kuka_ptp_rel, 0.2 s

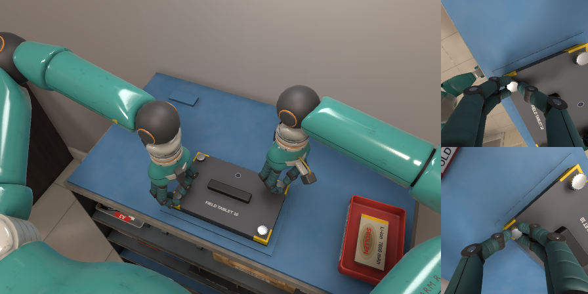R joints 121 61 -77 109 102 -89 -65, 474 -104 53, -1 0 -100, -76 64 1, 9, tips 0 -13 145, 12 13 146, -12 13 146. L joints 133 64 -85 132 -74 80 68, 359 95 53, 1 0 -100, 89 -45 1, 8, tips 0 13 145, 12 -13 147, -12 -12 147. Torso joints 357. Base. Camera 64 -163 700, 55 27 -79, 41 -91 -4

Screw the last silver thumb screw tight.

R: PTP_REL {A1 1.07, A2 0.30, A3 -1.14, A4 0.47, A5 0.36, A6 0.43, A7 25.03}
R: GRIP(0.0)
R: SET_index({index_x 0.0, index_y -0.9, index_z -0.2})
L: PTP_REL {A1 -1.63, A2 -0.05, A3 2.21, A4 0.03, A5 -0.20, A6 1.07, A7 -24.65}
L: GRIP(0.0)
L: SET_thumb({thumb_x 0.0, thumb_y -0.1, thumb_z -1.0})
SET_torso({t1 -0.9})
